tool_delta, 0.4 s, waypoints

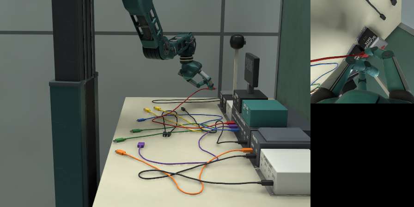R 243 391 1961, 69 72 3, 72 -69 8, 25, tips 0 30 107, 14 8 151, -14 8 151. Base. Camera 480, 0 23 97, 100 -1 0

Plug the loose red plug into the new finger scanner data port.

R516505503501495507485t500500500i486491492m514491492 B500500500
